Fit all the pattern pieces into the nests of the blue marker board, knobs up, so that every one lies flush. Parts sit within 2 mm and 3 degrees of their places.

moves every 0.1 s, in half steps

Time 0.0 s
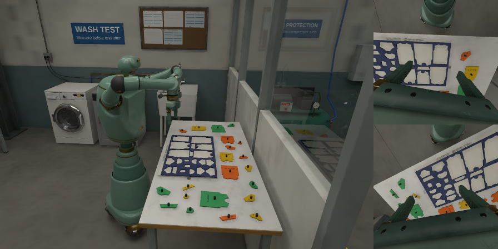C523 R481634572501600500526500597110e411574549 L480643655500600501526499597110e481586729

hold
L499502507
L498504519500498500500
R498498501 L498510543500496500500
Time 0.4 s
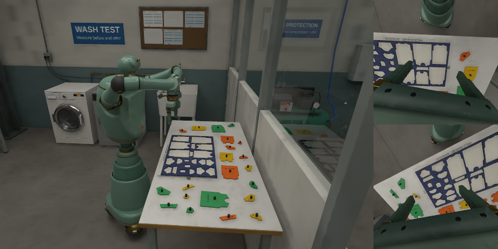C523 R481634572501600500526500597110e411574549 L480644658500600501525499597110e481587730

L497518572500494500500
L496524598500490500500
L495530614500488500500
L494532621500488500500
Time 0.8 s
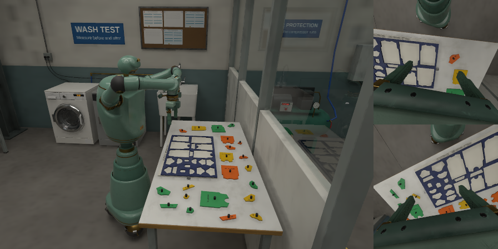C523 R481634572501600500526500597110e411574549 L480649676500600500519500598110e477590749

L493532624502488499500
L495532623503490501500
L495532625503488501500
L495534625503488501500
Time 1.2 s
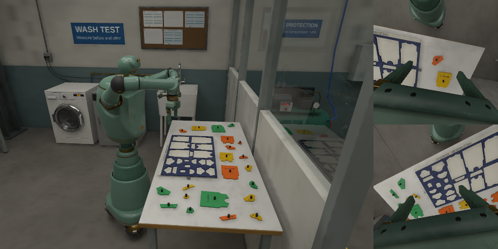C523 R481634572501600500526500597110e411574549 L480656702500600500511500599110e465599774

L495532623502488499500
L494532626502488499500
L494532626503488501500
L493534624503488501500
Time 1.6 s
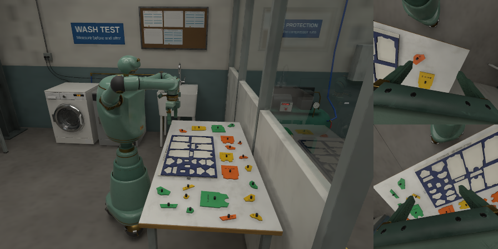C523 R481634572501600500526500597110e411574549 L479664731500600499502501600110e444610792

L495534625503488501500
L496528612503490501500
L496524596503492501500
L498516567502494499500
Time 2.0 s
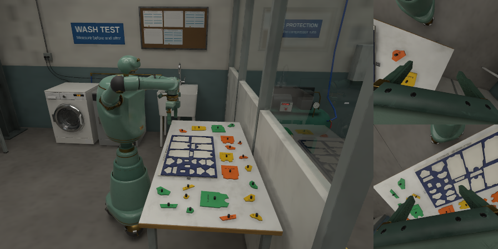C523 R481634572501600500526500597110e411574549 L478670752500600499495501600110e424618799

L498510538502496499500
L500504515
hold
hold
hold
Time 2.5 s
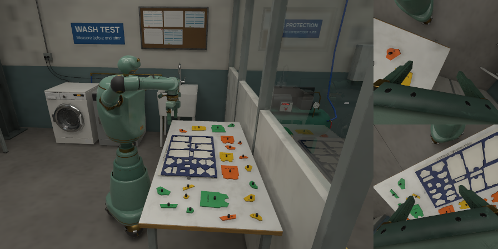C523 R481634572501600500526500597110e411574549 L479671756500600500494500600110e420619800

hold
R499500503502500499500
R500502509504504500500
R499506516509506500500
R497508523515510500500e498506495
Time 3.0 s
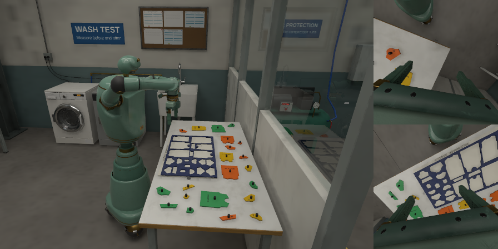C523 R481635574501600503528497596110e411575548 L479670756500600500494500600110e420619800

R496508530522512499500e494508492
R498508538526516499500e495512489
R499508547531522501500e494514487 L498498501
R498504554536526501500e493518484
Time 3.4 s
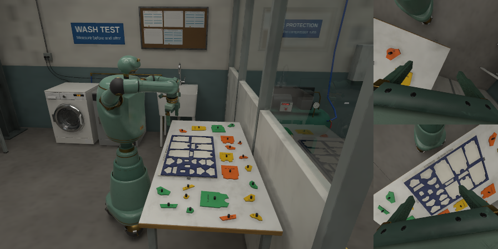C523 R480637582502598521539480590110e410577546 L479670756500600500494500600110e420619800

R499500560541530503500e489522481
R500492564547534507500e489524481
R504484566552540509500e488528479
R506476566557546514500e486528478
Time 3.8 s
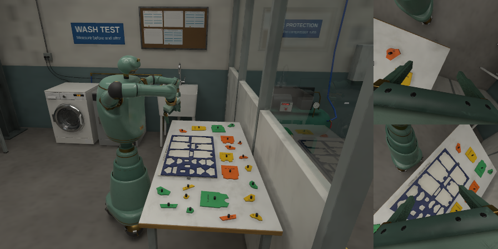C523 R481635595507586550560456566110e408582543 L478670756500600500494500600110e420619800

R509464564562550520500e484528479
R512454556564554526500e481530478
R519446546568556533500e478532477
R526438534575560539500e478536477
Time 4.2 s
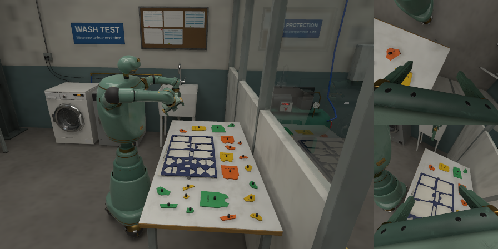C523 R484627607519558579586451515110e405587538 L478670756500600500494500600110e420619800

R532434516578562546500e474536477
R538436496581564553500
R542440476585562560500
R545452458588560568500
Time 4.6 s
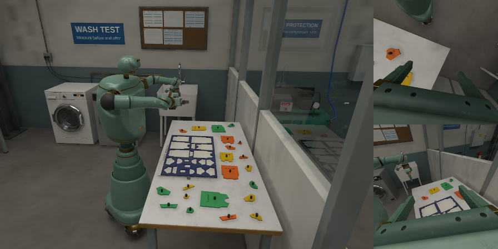C523 R491613607544520587590496456110e399595534 L478670756500600500494500600110e420619800

R545466440590560573500
R543484426592558577500
R535504414596556580500
R527528409597554583500
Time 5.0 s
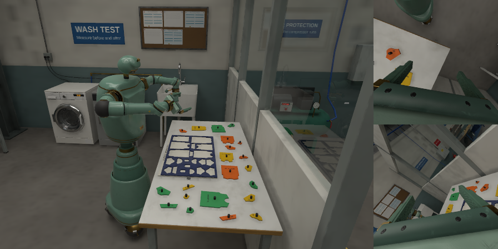C523 R500609595570500572555564446110e392603530 L478670756500600500494500600110e420619800

R516550405599552587500
R500570412598550585500
R486588416582550579500
R470602419550548572500e454524497
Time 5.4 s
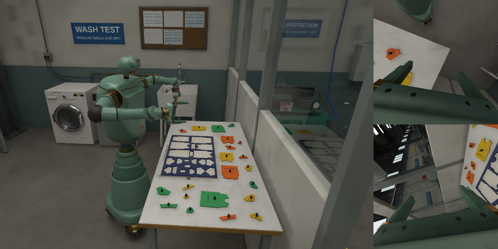C523 R502621576590510543488599501110e383608528 L479670756500600500494500600110e420619800

R453604425523540564500e453524497
R437602434499530560500e455522498
R426590444483518554500e459514501
R415582449475508551500e459510501
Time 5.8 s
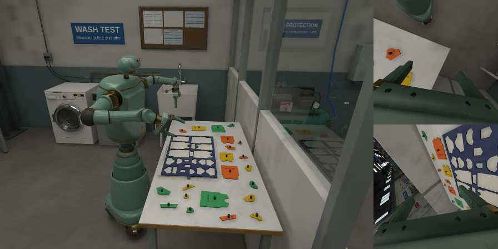C523 R489645559584551519445581521110e373613528 L478670756500600500494500600110e420619800

R408570458474500549500e460506503
R400564464475494551500e464506503
R396554470478490549500
R397544477481486546500
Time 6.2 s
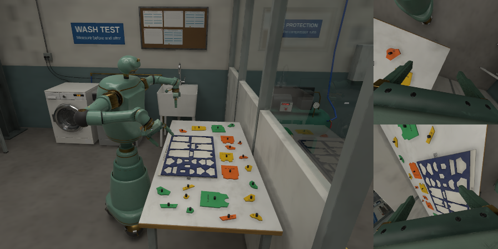C523 R468659551560580510420559508110e364614529 L478670756500600500494500600110e420619800

R399534480482484543500
R401526481484482542500
R407518483485480540500
R414512484487478534500e478492505 Le501500502
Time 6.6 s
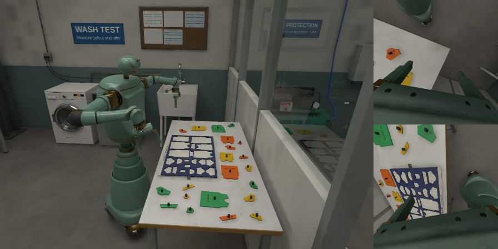C523 R449665548536593506407536493110e357615530 L478670756500600500494500600110e420619800

R421506485490478531500
R428502487491480528500
R438500489491482524500
R447498489494484520500
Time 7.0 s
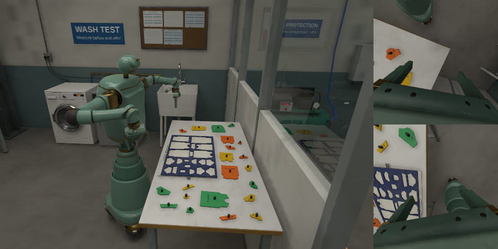C523 R431666545512599503404513476110e353614531 L478670756500600500494500600110e420619800

R456496491495484518500
R465496492496486515500
R474496492496490511500
R482498495499494507500
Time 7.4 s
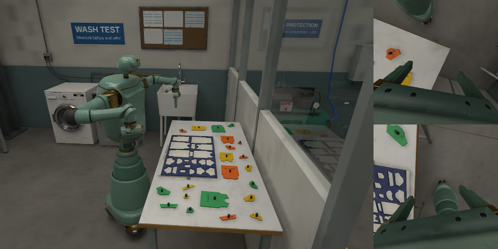C523 R424665543502600501405503468110e350614532 L478670756500600500494500600110e420619800

hold
R497500499
R499500498498500501500
hold
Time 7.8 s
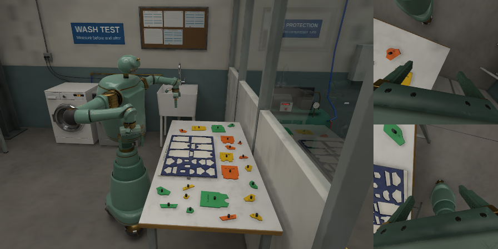C523 R422665543500600500406500466110e350614532 L478670756500600500494500600110e420619800

R500498500
R500500500 L500502500
R500512500 L501512502501498502500
R500532500e501498502 L501528502503500501500e505490502
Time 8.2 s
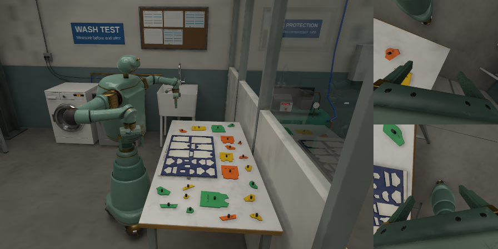C523 R422667543500600500406500466110e350614532 L479672756500600500493500600110e420619800

R500526500e503496501 L501524502
Re501498502 L500508500500500500500
R500502500 L500502500
Re501498502 Le501496502
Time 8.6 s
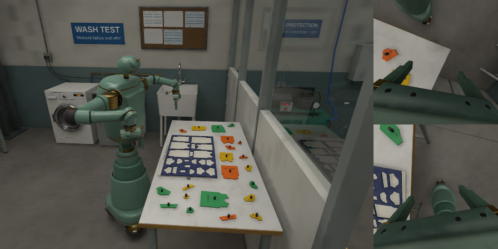C523 R422670543500600500406500466110e350614532 L479675756500600501493499600110e421619800

hold
hold
hold
L498500501
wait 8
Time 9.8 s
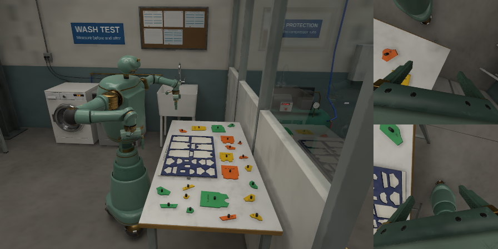C523 R422670543500600500406500466110e350613532 L479675756500600500493500600110e420618800

L510504493500500500460
L524512485500500500460
L548526470500500500460
L570538455500500500460
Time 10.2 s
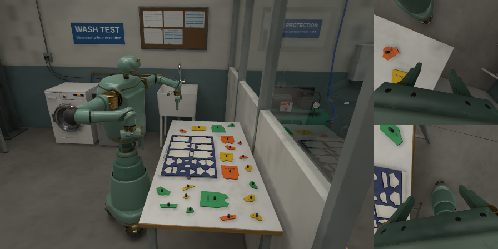C523 R422670543500600500406500466110e350613532 L484678753499600501493499600069e428617799

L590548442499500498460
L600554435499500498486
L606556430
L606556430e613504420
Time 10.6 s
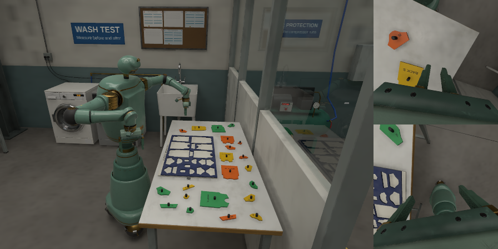C523 R422670543500600500406500466110e350613532 L504689739499600501493499600026e452616787

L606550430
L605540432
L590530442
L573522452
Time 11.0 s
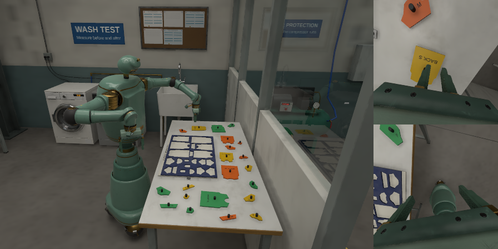C523 R422670543500600500406500466110e350613532 L525698725499600501493499600026e471619768

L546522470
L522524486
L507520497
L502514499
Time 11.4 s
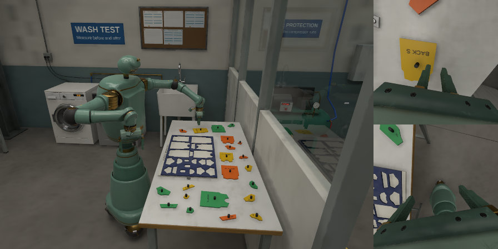C523 R422670543500600500406500466110e350613532 L531703721500600501493499600026e476622761

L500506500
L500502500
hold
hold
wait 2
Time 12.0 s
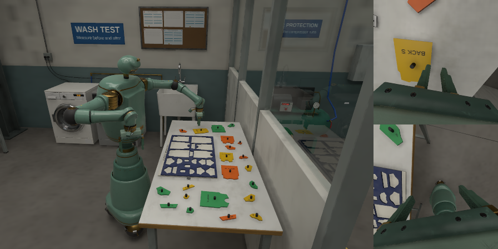C523 R422670543500600500406500466110e350613532 L531704720500600500493500600026e476623761

L501500493
L504500485
L508498474
L511498466
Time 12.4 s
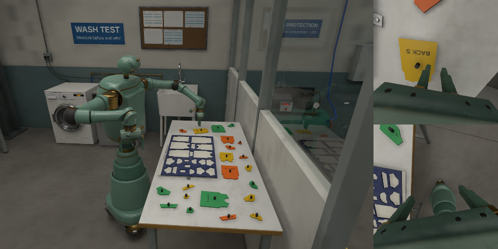C523 R422670543500600500406500466110e350613532 L532704717500600500493500600026e477623758

L512500464
L510500465
L510500465
L510502465
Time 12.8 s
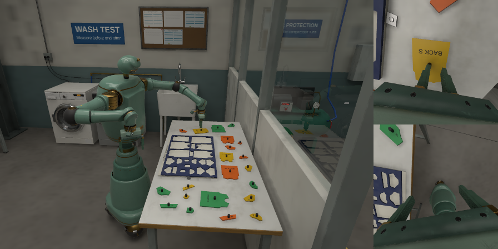C523 R422670543500600500406500466110e350613532 L535704709500600501493499600026e480624752

L508508474
L505512482
L501518493
L499522498
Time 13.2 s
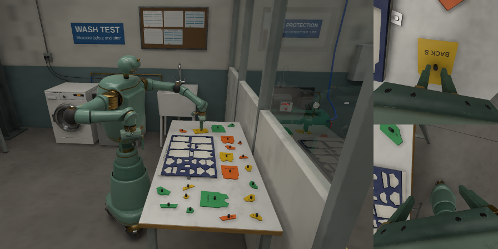C523 R422670543500600500406500466110e350613532 L536707706500600501493499600026e481626747

L500520500
L500512500
L500506500
hold
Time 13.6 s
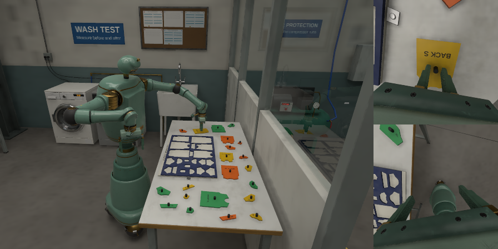C523 R422670543500600500406500466110e350613532 L536710705500600500493500600026e481628746

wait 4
L499498503
hold
hold
hold
L500498500500500500474
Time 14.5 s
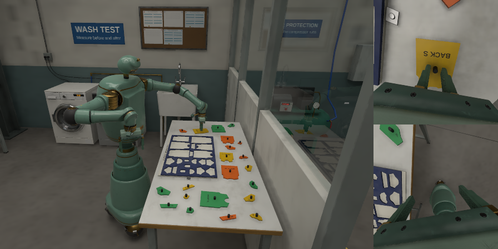C523 R422670543500600500406500466110e350613532 L536710706500600500493500600026e481628746

hold
hold
hold
L498492501
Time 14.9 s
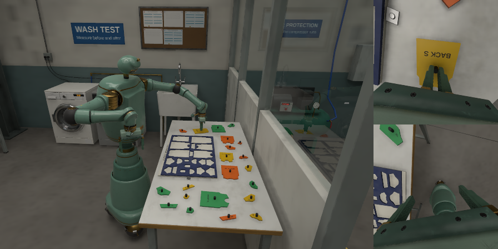C523 R422670543500600500406500466110e350613532 L536710706500600500493500600011e481628746

L498478501e502482505
L497462499500504500500
L495448494498512501500
L490444487498528501500
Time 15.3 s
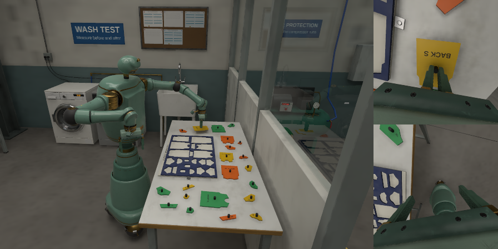C523 R422670543500600500406500466110e350613532 L535701705500600500499500600011e481623749

L480446480500548500500
L472460473500564500500
L468480468500576500500
L465494466501584502500
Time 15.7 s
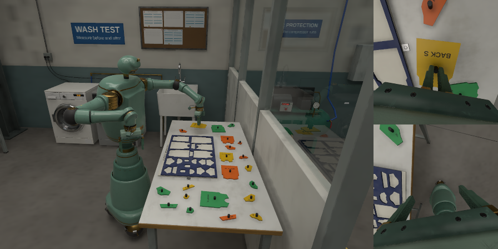C523 R422670543500600500406500466110e350613532 L530695700501600500540500592011e480620751

L463500466501586502500
L463498466500586500500e501502497
L465498466500586500500
L464498464500586500500
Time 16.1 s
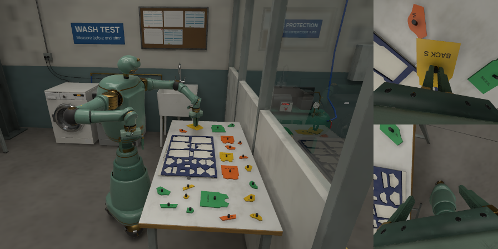C523 R422670543500600500406500466110e350613532 L521695692501600500591499542011e480621751

L462500465501586502500
L463500466499584503500
L465498466498584501500
L465498466500584500500
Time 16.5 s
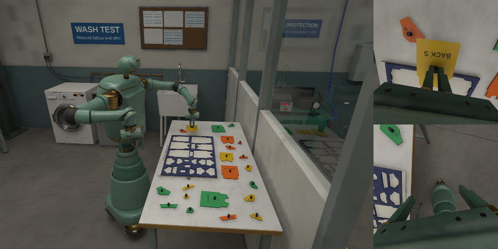C523 R422670543500600500406500466110e350613532 L513695685500600500598500481011e481624749

L465498466500586500500
L462500465500586500500
L463498466500584500500
L465498466500586500500
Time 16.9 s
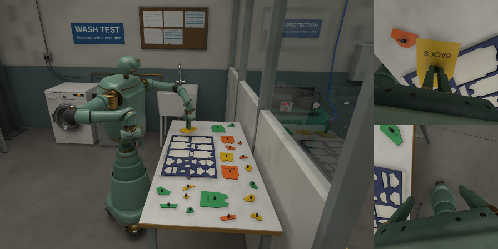C523 R422670543500600500406500466110e350613532 L505695677500600500568500426011e481627746

L465498466500588500500
L463500466500584500500
L463498466500584500500
L463500466500578500500
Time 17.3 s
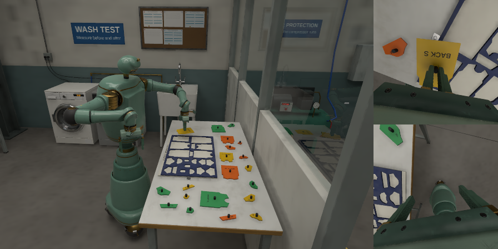C523 R422670543500600500406500466110e350613532 L498695670500600500512500401011e482630742

L465504466500568500500
L466512469500548500500
L471526474500526500500
L478534481500510500500
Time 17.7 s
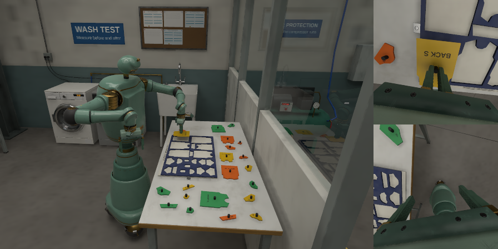C523 R422670543500600500406500466110e350613532 L491699664500600500481500402011e482633737

L489532490
L496524495
L499514498
L498508501
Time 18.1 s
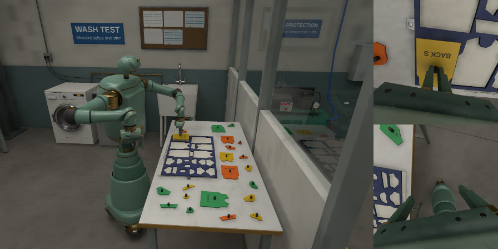C523 R422670543500600500406500466110e350613532 L490704663500600500481500402011e482637735

L498504501
L500502500
L500500500500502500500
hold
